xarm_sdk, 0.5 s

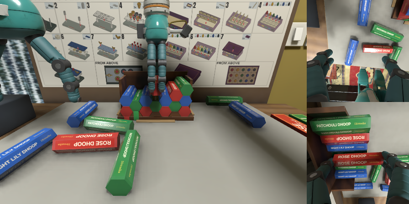R 560 -7 121, 0 0 -100, -100 0 0, 110, tips 0 -63 146, 12 63 147, -12 63 147. L 412 205 124, 0 0 -100, 7 -100 0, 120, tips 0 69 146, 12 -68 146, -12 -68 147. Base. Head 0 21. Camera 194 0 194, 94 0 -35, 0 -100 0
right.set_servo_cartesian([560.1, -7.0, 121.2, -179.9, -0.2, -89.9])
right.set_gripper_position(740)
right.move_thumb(0.0, -63.4, 145.9)
right.move_index(11.5, 63.5, 147.3)
right.move_middle(-11.5, 63.4, 147.3)
left.set_servo_cartesian([412.2, 205.5, 124.4, 179.8, 0.1, 3.9])
left.set_gripper_position(807)
left.move_thumb(0.0, 68.7, 145.8)
left.move_index(11.5, -68.1, 146.4)
left.move_middle(-11.5, -68.1, 146.7)
base.move(0.0, 0.0, 0.0)
head.move(0.1, 20.7)

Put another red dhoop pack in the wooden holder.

right.set_servo_cartesian([561.1, -7.0, 110.0, -179.4, -0.2, -90.4])
right.set_gripper_position(640)
right.move_thumb(0.0, -53.6, 147.4)
right.move_index(11.5, 56.2, 148.6)
right.move_middle(-11.5, 55.3, 148.3)
left.set_servo_cartesian([412.6, 205.0, 124.9, 179.8, 0.0, 4.1])
left.set_gripper_position(802)
left.move_thumb(0.0, 68.4, 145.8)
left.move_index(11.5, -67.5, 146.5)
left.move_middle(-11.5, -67.5, 146.8)
base.move(-0.1, 0.0, 0.0)
head.move(0.0, 20.5)
